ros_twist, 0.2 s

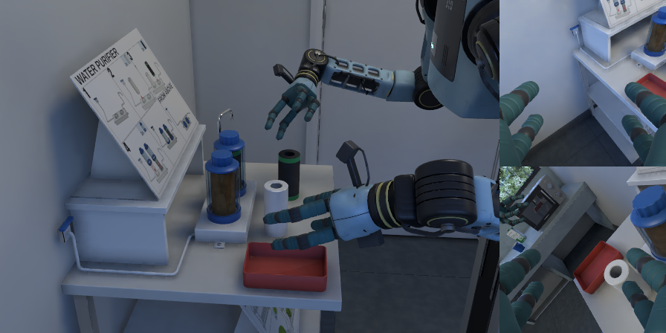R 402 -140 1032, 25 91 -32, 65 -40 -64, 80, tips 19 -47 131, 19 49 131, -19 49 131, -19 -49 131. L 372 356 1077, 78 -41 -47, -55 -82 -18, 80, tips 19 47 131, 19 -49 131, -19 -49 131, -19 49 131. Base. Camera 368 1013 1496, 10 -89 -45, -99 -10 -1

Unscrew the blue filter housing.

right_twist: {linear: {x: 0.075, y: 0.043, z: 0.007}, angular: {x: -0.07, y: 1.85, z: -0.83}}
right_gripper: {position: 0.064}
right_thumb: {thumb_x: 0.000, thumb_y: 0.030, thumb_z: -0.002}
right_index: {index_x: 0.000, index_y: -0.059, index_z: -0.001}
right_middle: {middle_x: 0.000, middle_y: -0.059, middle_z: -0.001}
right_ring: {ring_x: 0.000, ring_y: 0.059, ring_z: -0.001}
left_twist: {linear: {x: 0.078, y: -0.153, z: -0.036}, angular: {x: 0.04, y: 0.84, z: 0.44}}
left_gripper: {position: 0.065}
left_thumb: {thumb_x: 0.000, thumb_y: -0.025, thumb_z: 0.001}
left_index: {index_x: 0.000, index_y: 0.055, index_z: 0.001}
left_middle: {middle_x: 0.000, middle_y: 0.055, middle_z: 0.001}
left_ring: {ring_x: 0.000, ring_y: -0.055, ring_z: 0.001}
cmd_vel: {linear: {x: 0.000, y: 0.000}, angular: {z: 0.00}}
